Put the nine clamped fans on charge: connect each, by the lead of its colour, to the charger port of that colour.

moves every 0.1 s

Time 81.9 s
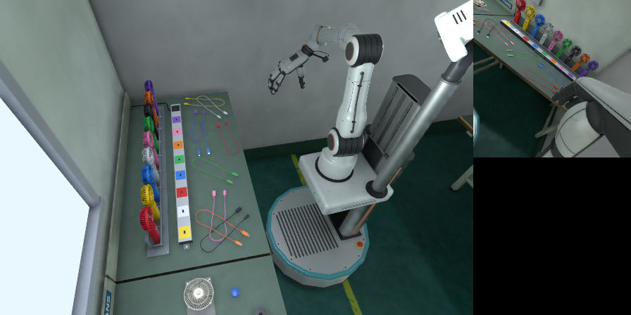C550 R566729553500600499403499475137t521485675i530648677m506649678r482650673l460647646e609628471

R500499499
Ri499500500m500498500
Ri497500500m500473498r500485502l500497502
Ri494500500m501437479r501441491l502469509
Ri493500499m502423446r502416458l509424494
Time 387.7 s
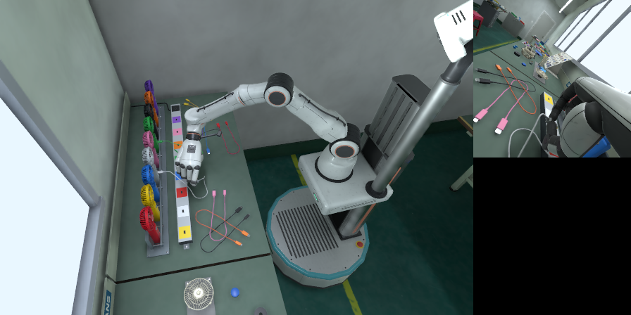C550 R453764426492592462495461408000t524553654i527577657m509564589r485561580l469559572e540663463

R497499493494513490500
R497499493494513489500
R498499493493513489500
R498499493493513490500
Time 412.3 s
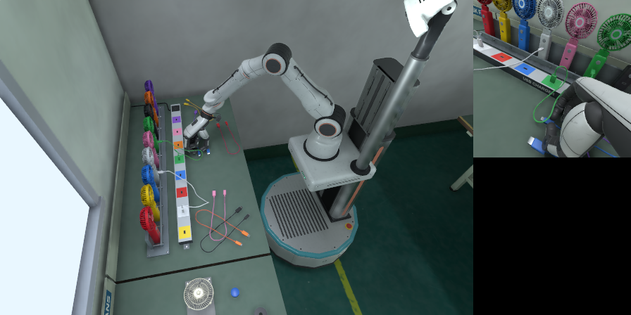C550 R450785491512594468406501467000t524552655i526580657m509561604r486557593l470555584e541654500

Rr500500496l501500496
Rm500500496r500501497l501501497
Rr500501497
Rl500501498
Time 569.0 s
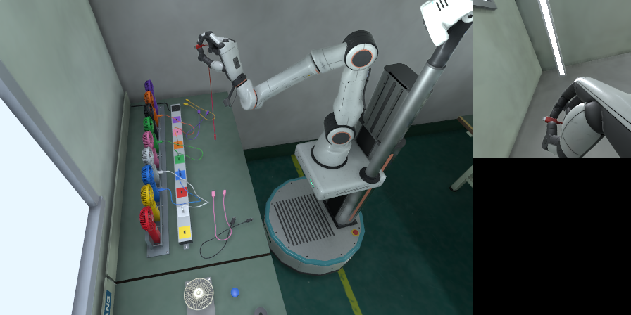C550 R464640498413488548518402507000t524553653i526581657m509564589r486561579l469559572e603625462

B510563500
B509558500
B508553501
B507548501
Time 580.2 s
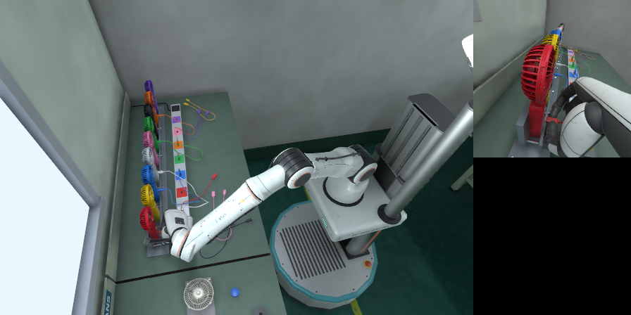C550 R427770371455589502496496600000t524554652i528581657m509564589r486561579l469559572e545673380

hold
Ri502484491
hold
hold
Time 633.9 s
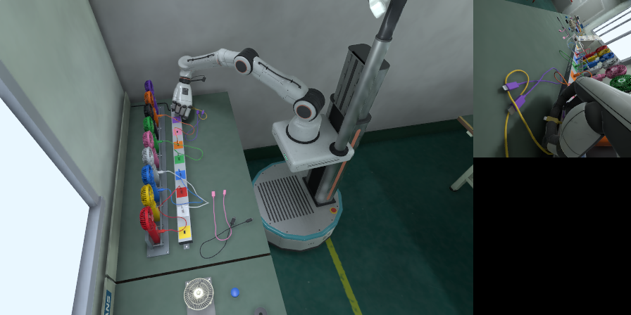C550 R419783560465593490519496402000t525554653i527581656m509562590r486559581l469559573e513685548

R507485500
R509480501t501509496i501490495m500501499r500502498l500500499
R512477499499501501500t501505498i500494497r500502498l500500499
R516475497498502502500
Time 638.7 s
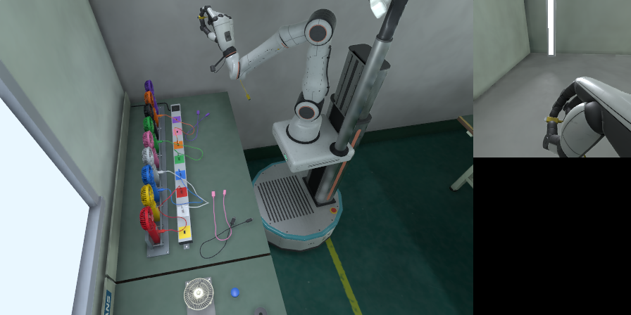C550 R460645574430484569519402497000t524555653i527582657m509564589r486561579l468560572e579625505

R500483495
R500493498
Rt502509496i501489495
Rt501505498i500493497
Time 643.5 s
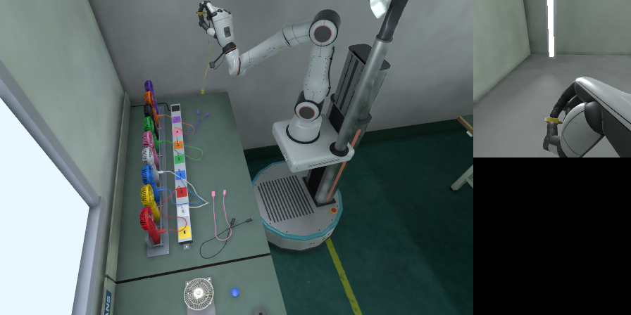C550 R459640572429484569519402497000t523553654i526582657m509564589r486561579l468560572e582625504

hold
hold
hold
hold
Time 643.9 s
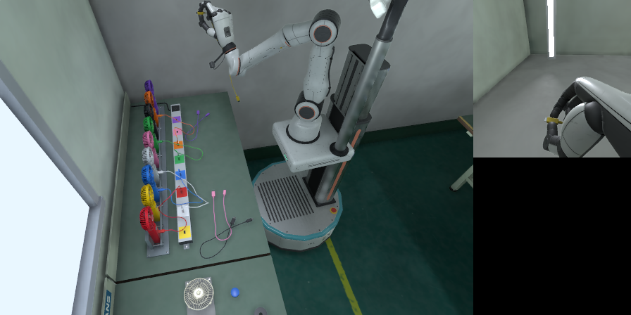C550 R459640572429484569519402497000t523553654i526582657m509564589r486561579l468560572e582625504

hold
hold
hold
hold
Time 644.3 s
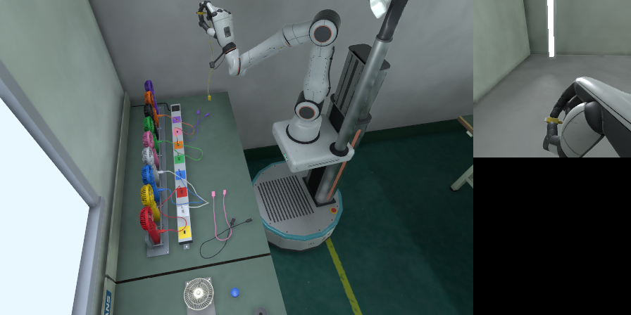C550 R459640572429484569519402497000t523553654i526582657m509564589r486561579l468560572e582625504

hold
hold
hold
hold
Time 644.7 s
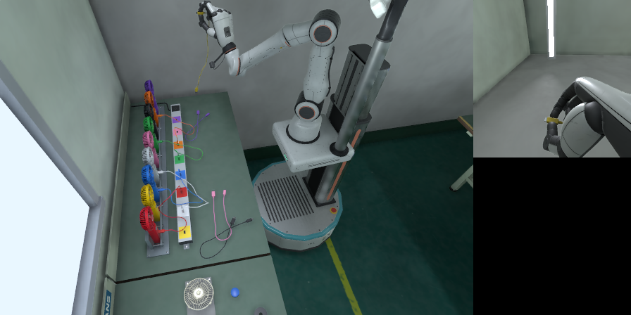C550 R459640572429484569519402497000t523553654i526582657m509564589r486561579l468560572e582625504

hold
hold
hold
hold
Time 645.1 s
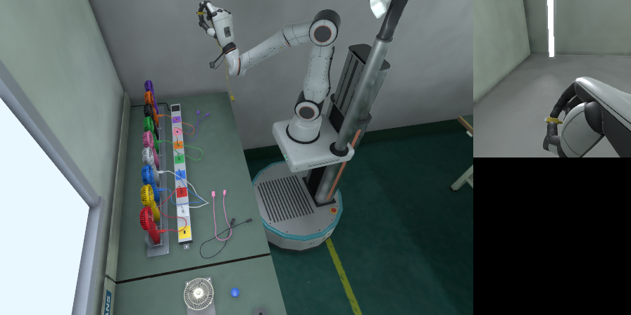C550 R459640572429484569519402497000t523553654i526582657m509564589r486561579l468560572e582625504

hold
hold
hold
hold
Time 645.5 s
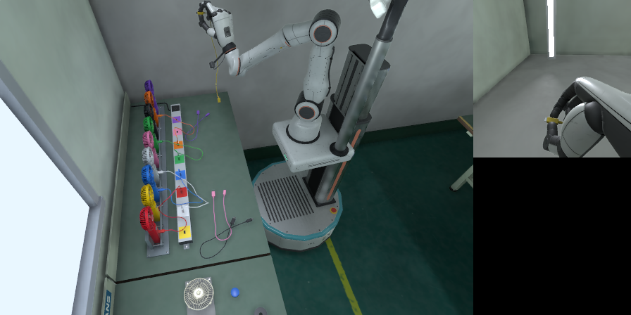C550 R459640572429484569519402497000t523553654i526582657m509564589r486561579l468560572e582625504

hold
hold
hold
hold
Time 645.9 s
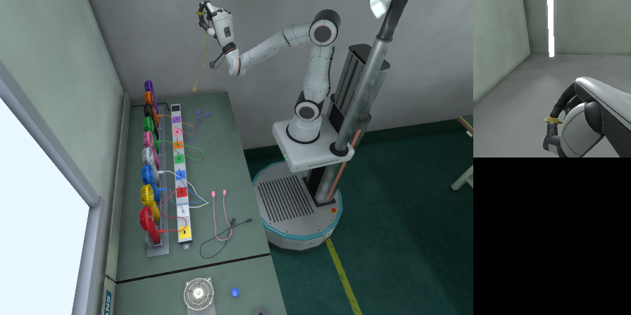C550 R459640572429484569519402497000t523553654i526582657m509564589r486561579l468560572e582625504

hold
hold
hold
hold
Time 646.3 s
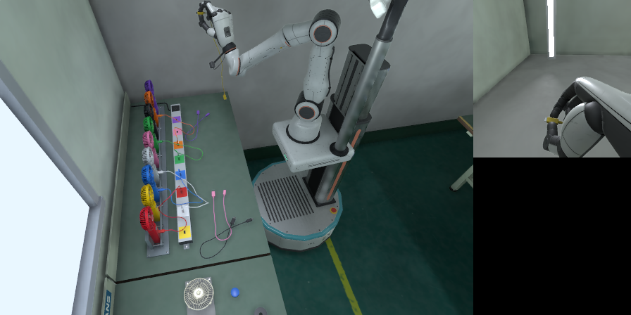C550 R459640572429484569519402497000t523553654i526582657m509564589r486561579l468560572e582625504

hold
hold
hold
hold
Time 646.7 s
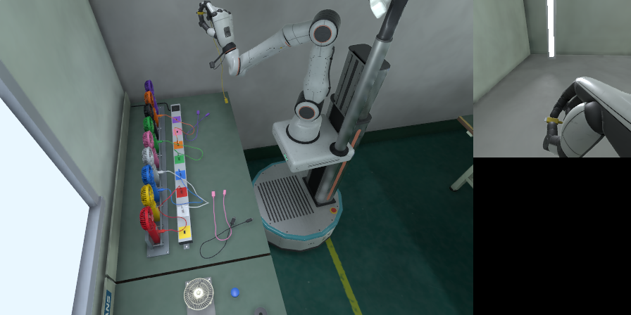C550 R459640572429484569519402497000t523553654i526582657m509564589r486561579l468560572e582625504

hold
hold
Rt500506497
hold
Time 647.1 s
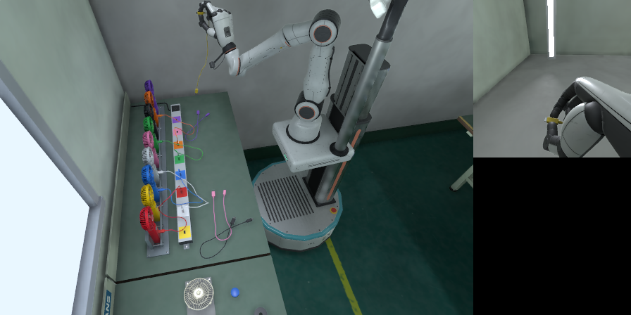C550 R459640572429484569519402497000t523553654i526582657m509564589r486561579l468560572e582625504

hold
hold
hold
hold
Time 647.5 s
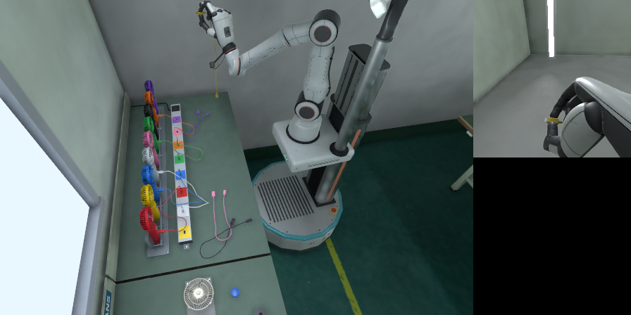C550 R459640572429484569519402497000t522553654i526582657m509564589r486561579l468560572e582625504

hold
hold
hold
hold
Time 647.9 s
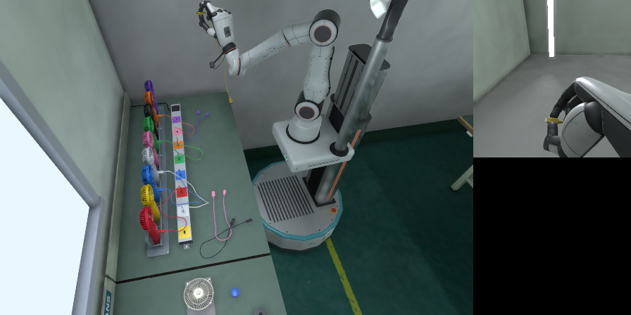C550 R459640572429484569519402497000t522553654i526582657m509564589r486561579l468560572e582625504

hold
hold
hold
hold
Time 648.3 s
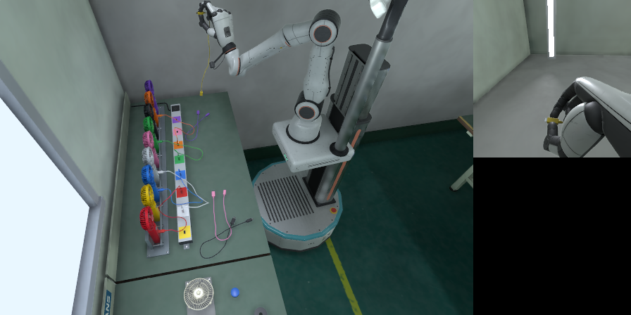C550 R459640572429484569519402497000t522553654i526582657m509564589r486561579l468560572e582625504

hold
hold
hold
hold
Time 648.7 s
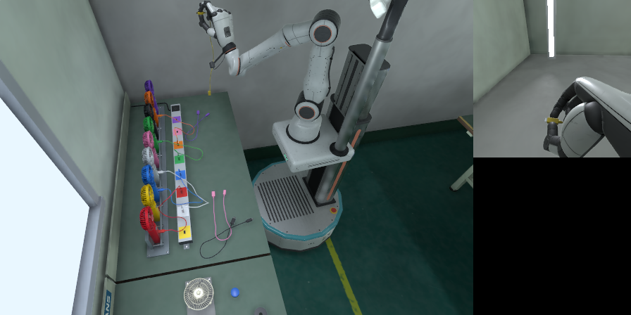C550 R459640572429484569519402497000t522553654i526582657m509564589r486561579l468560572e582625504

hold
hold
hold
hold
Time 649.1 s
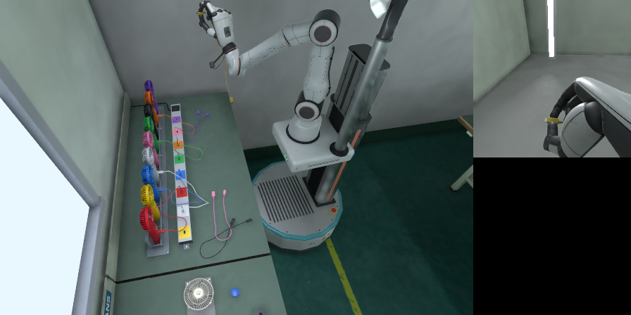C550 R459640572429484569519402497000t522553654i526582657m509564589r486561579l468560572e582625504

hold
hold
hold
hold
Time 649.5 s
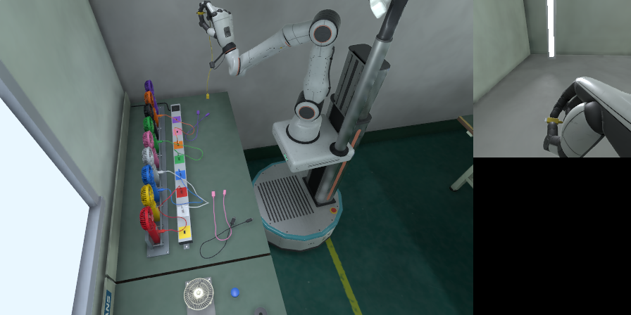C550 R459640572429484569519402497000t522553654i526582657m509564589r486561579l468560572e582625504

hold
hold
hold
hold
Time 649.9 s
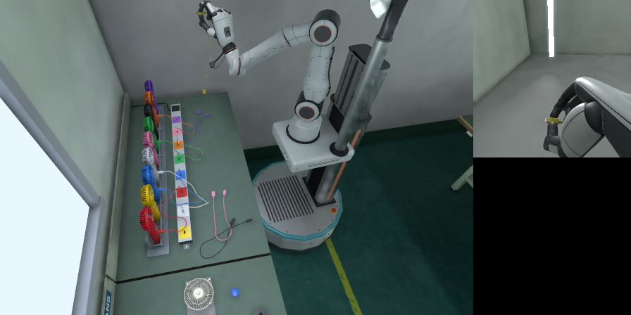C550 R459640572429484569519402497000t522553654i526582657m509564589r486561579l468560572e582625504

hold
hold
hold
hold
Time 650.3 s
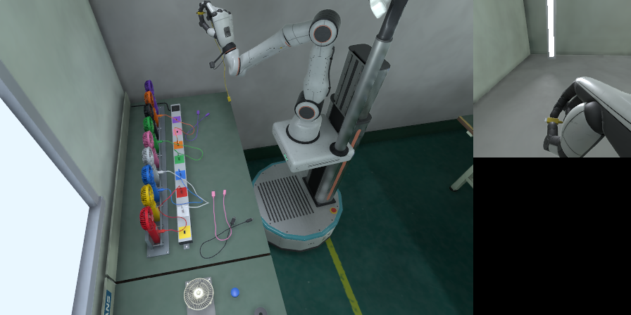C550 R459640572429484569519402497000t522553654i526582657m509564589r486561579l468560572e582625504

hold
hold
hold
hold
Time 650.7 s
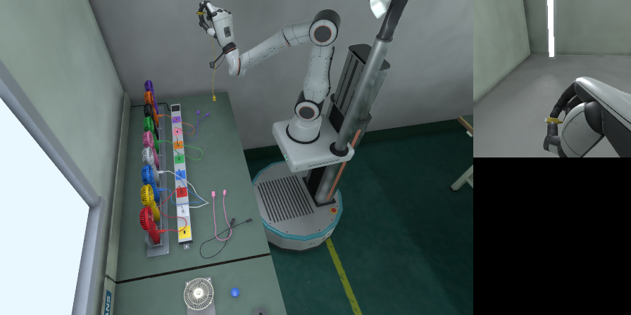C550 R459640572429484569519402497000t522553654i526582657m509564589r486561579l468560572e582625504

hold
B500501500
B500505500
B500513500
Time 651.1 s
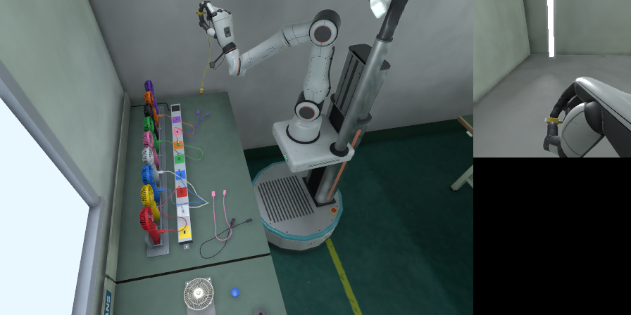C550 R459640572429484569519402497000t522553654i526582657m509564589r486561579l468560572e582625503

B501523500
B502532500
B502540500
B502547500
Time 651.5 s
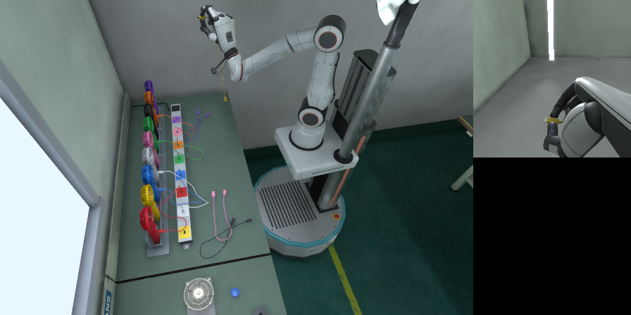C550 R461640561429484569519402497000t522553654i526582657m509564589r486561579l468560572e585625490

B502554500
B502559500
B502563500
B503566500
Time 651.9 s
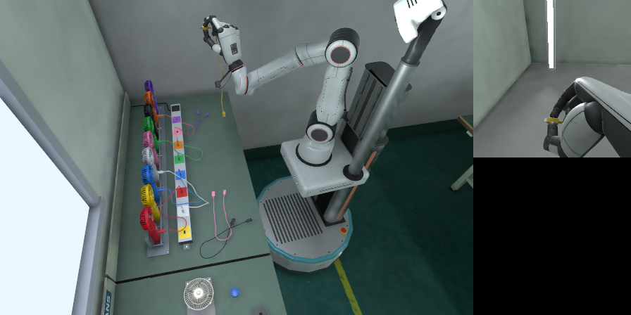C550 R468640534429484569519402497000t522553654i526582657m509564589r486561579l468560572e590625466

B503568499
B503568499
B502567500
B502564500
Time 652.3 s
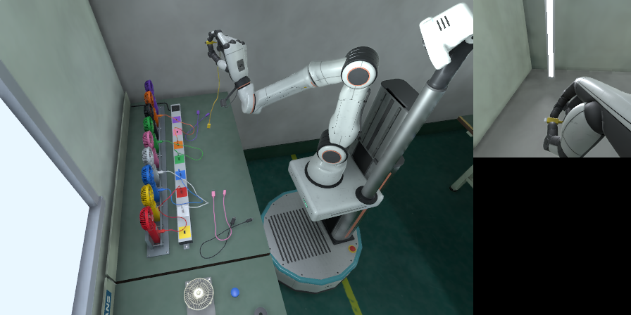C550 R474640504429484569519402497000t522553654i526582657m509564589r486561579l468560572e597625436

B502561500
B503557500
B502551500
B502542500
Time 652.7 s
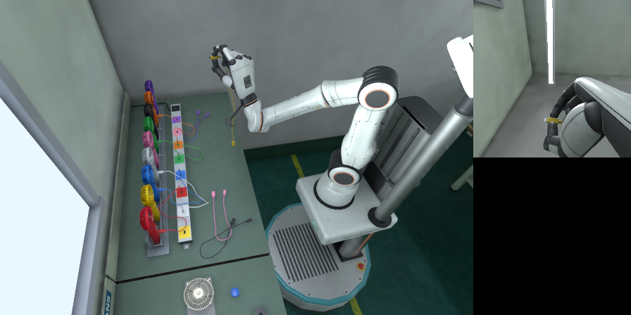C550 R480640479429484569519402497000t522553654i526582657m509564589r486561579l468560572e602625411

B501534500
B501527500
B501518500
B501509500
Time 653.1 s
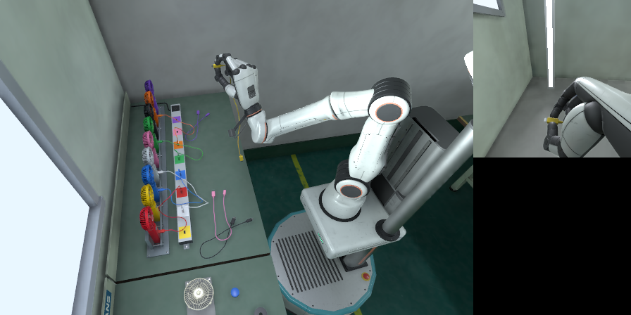C550 R483640467429484569519402497000t522553654i526582657m509564589r486561579l468560572e605625399

R500500502
hold
hold
hold
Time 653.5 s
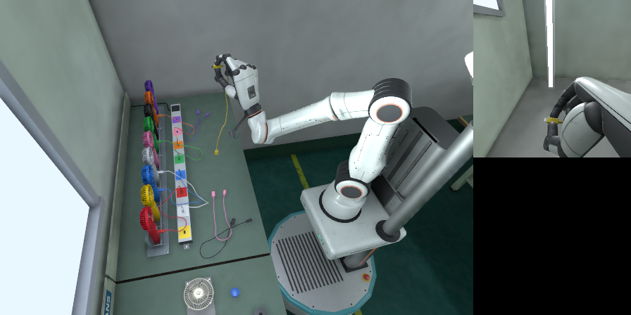C550 R482640468429484569519402497000t522553654i526582657m509564589r486561579l468560572e605625399

hold
hold
hold
hold
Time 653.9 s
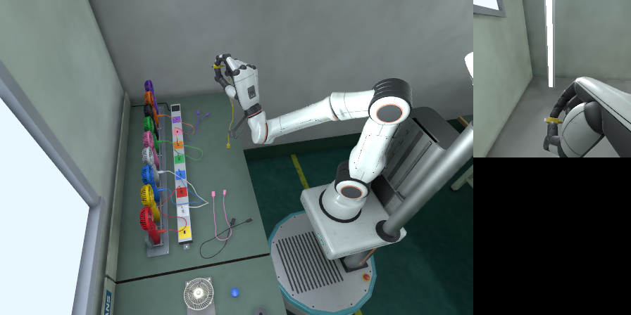C550 R482640467429484569519402497000t522553654i526582657m509564589r486561579l468560572e605625399

R500501500
R500508500
R500516500
R499523499
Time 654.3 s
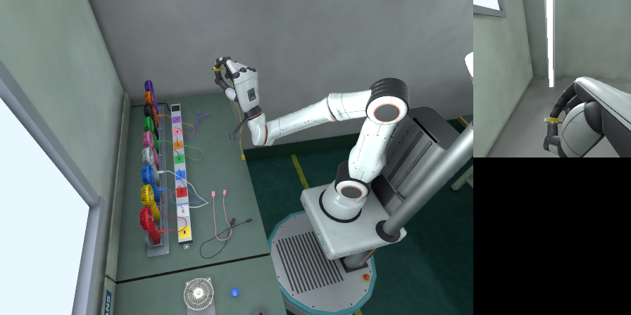C550 R482643467429484569519402497000t522553654i526582657m509564589r486561579l468560572e603625400

R498526499t501508497i501493497
R497523499t501509496i502492496
R498517499t501511495i502490495
R499512498t502512494i502489494
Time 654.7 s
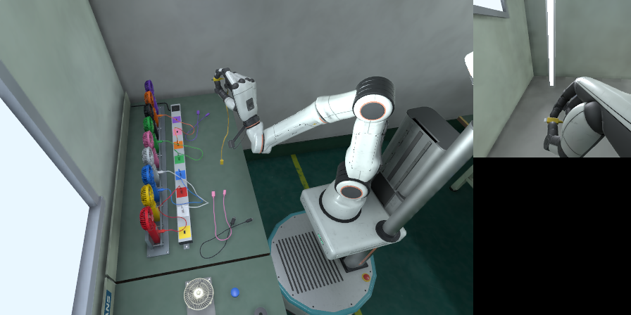C550 R482653467429484569519402497000t522554653i526582657m509564589r486561579l468560572e595626402

R499508498t501507497i501493497
R499506499t501506497i501494497
R499504499t501506498
R500503498
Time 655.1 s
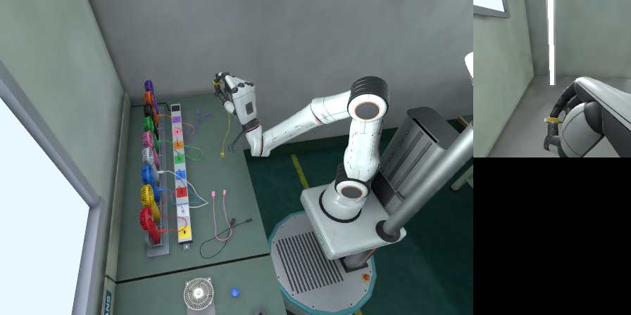C550 R481656466429484569519402497000t522554653i526582657m509564589r486561579l468560572e592626403

R500504498
R499504498
R498504498
R498504497
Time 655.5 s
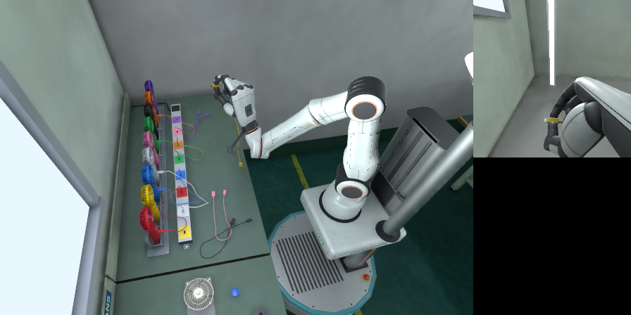C550 R480658465429484569519402497000t522554654i526582657m509564589r486561579l468560572e590627404

R497504496
R495505493
R493508491
R489516486
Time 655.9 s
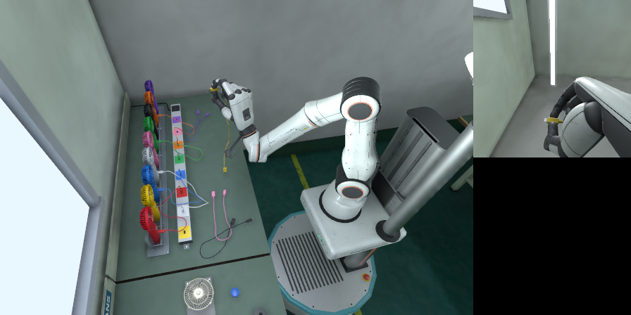C550 R478661462429484569519402497000t522554654i526582657m509564589r486561579l468560572e587628404

R485523481
R480529475499500500500t502507497i502493497
R478532472496500499500t502509496i502491496
R479531471491500497500t502510496i502490495
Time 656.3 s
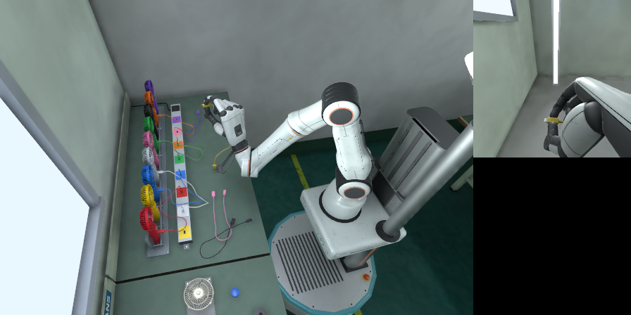C550 R470674452429486569519402500000t522554653i526582657m509564589r486561579l468560572e573632403

R482526474486500496500t502511495i501488494
R484522477483500496500t503513494i502487493
R486519479482499495500t503514493i503486492
R487518480481499495500
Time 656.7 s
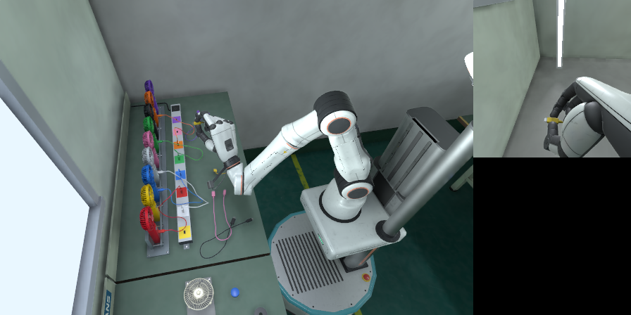C550 R462685442429507571513403522000t522554653i526582657m509564589r486561579l468560572e570633396

R488518480481499495500i502486493
R488519480481500494500
R488518481482500494500
R487519481482499495500
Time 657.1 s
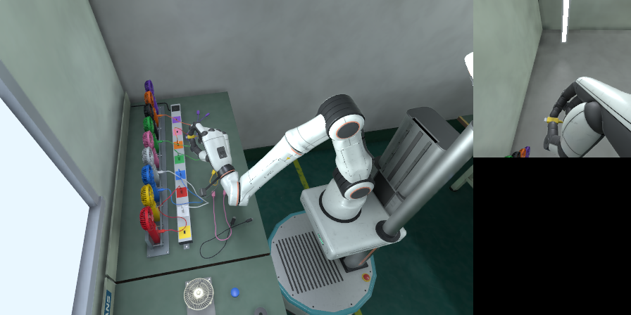C550 R456695432431531566507413548000t523554653i526581657m509564589r486561579l468560572e572632391

R488519481482499495500
R488519481481499495500
R488519482481499495500
R488520482482499495500
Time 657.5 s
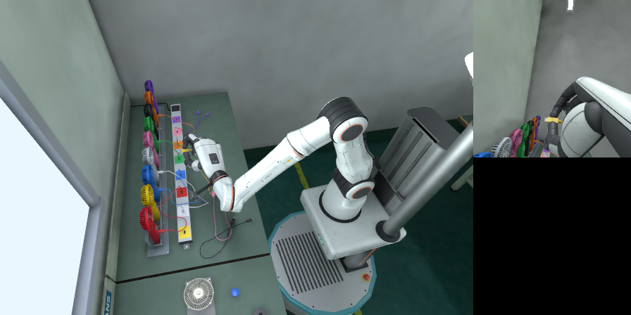C550 R451704424433550555502427568000t523554653i526581657m509564589r486561579l468560572e573632389

R489520482482499495500
R489520483482499495500
R489521484482499495500
R489522485481500495500
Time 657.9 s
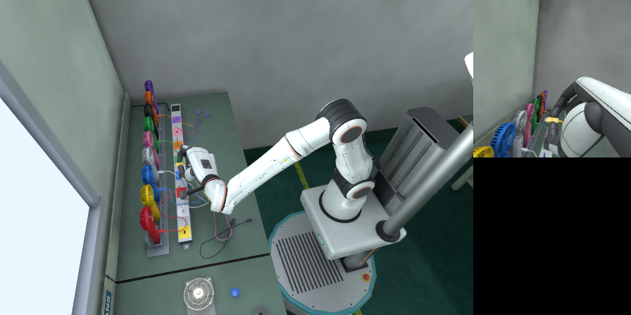C550 R445717414438569537496451587000t523554653i526581657m509564589r486561579l468560572e572633388

R490522486482500495500
R491523486482499496500
R491525487481499496500
R490526488482499495500
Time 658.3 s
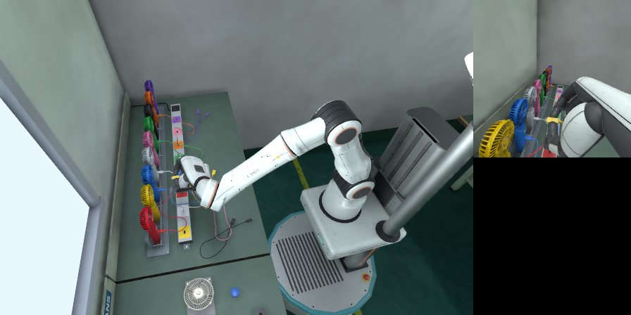C550 R441727407442580518494473596000t523554653i526581657m509564589r486561579l468560572e569634388

R490529488483499495500
R488537486487500497500
R487543486491500498500
R487547488
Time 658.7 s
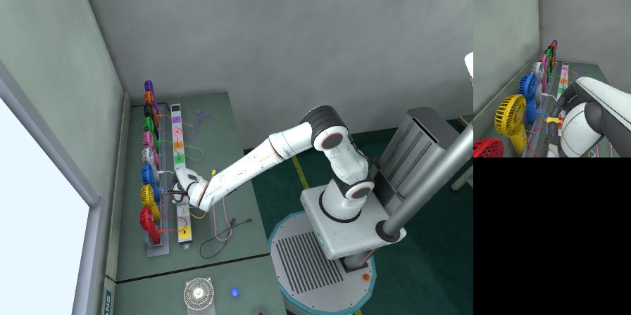C550 R435745398448585499493497600000t523554653i526581657m509564589r486561579l468560572e560639387

R488547492
R489544495
R491537498
R494528501t504514494
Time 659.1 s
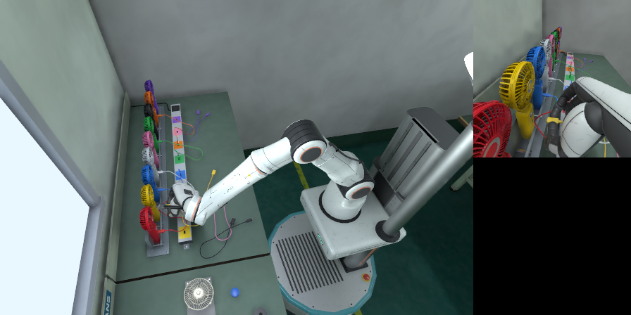C550 R429764395448586498493498600000t523554653i526581657m509564589r486561579l468560572e548649384

R496521503
R498511503
Rt503512495i502487493
R501501501t503513494i502486492
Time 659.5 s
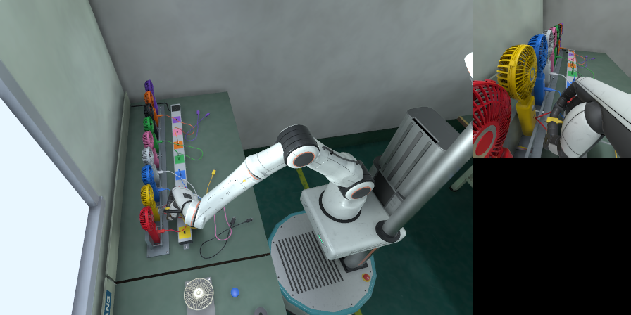C550 R428770396448586498493498600000t523554654i526582657m509564589r486561578l468559572e545652383

Rt503514494
Rt503515493i503484491r500500501
R497500501499500502500t503516492i503483491
R493500501499500504500
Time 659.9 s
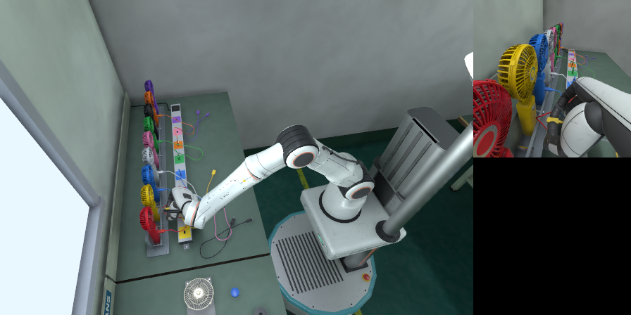C550 R428770396448586498493498600000t523554654i526581657m509564589r486561579l468560572e545652383

R491501501500501504500
R490500501500501504500
R491499500
R494499500
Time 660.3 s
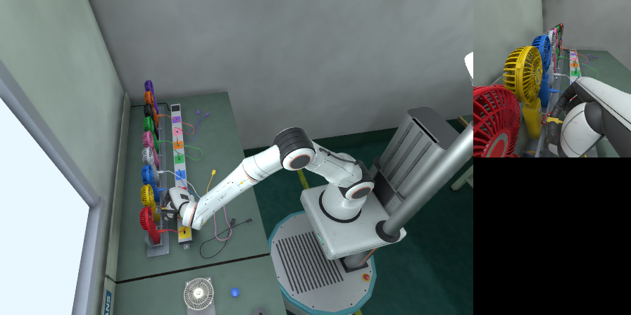C550 R423770396444583498494498600000t523554653i526581657m509564589r486561579l468560572e543654383

R496499500
R497499500t503515493i503485491
R498500500t503510496i502489494m500501499r499501499
R498501500
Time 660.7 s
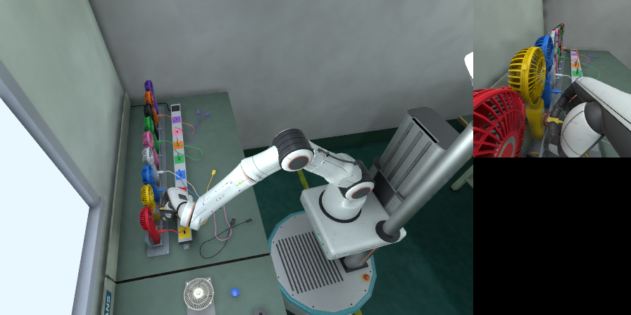C550 R422770396444583498494498600000t523554653i526582657m509564589r486561579l468560572e542655383

R498499499t503512495i502487493
R498498499t503514494i503485492
Rt504516493i504483491m500499501
R498500499t504516492
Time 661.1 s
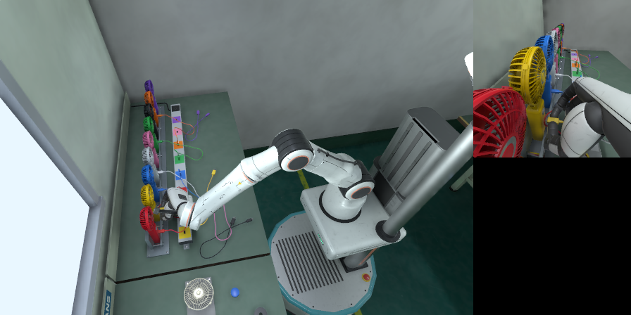C550 R421770396444583498494498600000t523555653i527582657m509565588r485562579l468559572e542656383

R497499499
R497498498
R496498498
hold
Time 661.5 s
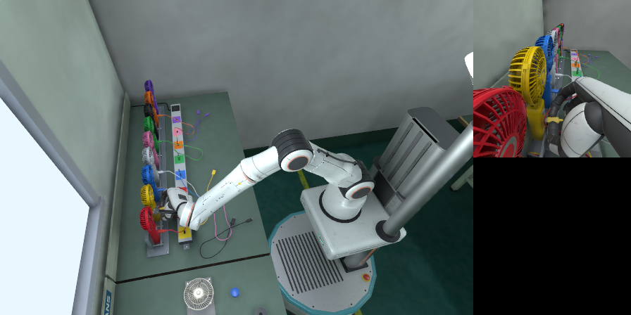C550 R421770396444583498494498600000t522555653i531581656m509564589r485562579l468559572e542656383

hold
hold
hold
hold
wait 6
